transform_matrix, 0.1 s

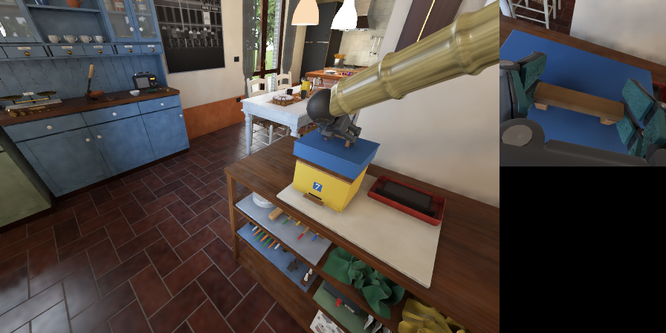R 839 -55 264, 74 -34 -59, -42 -91 0, 89. Base. Camera 134 30 543, 78 29 -55, 35 -94 0
matrix: 0.533 -0.416 0.736 0.839 -0.242 -0.909 -0.339 -0.055 0.811 0.002 -0.586 0.264; gripper: 0.089
base: 0.000 0.000 0.000

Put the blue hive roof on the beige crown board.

matrix: 0.536 -0.419 0.733 0.837 -0.243 -0.908 -0.342 -0.057 0.809 0.005 -0.588 0.251; gripper: 0.074
base: 0.000 0.000 -0.001
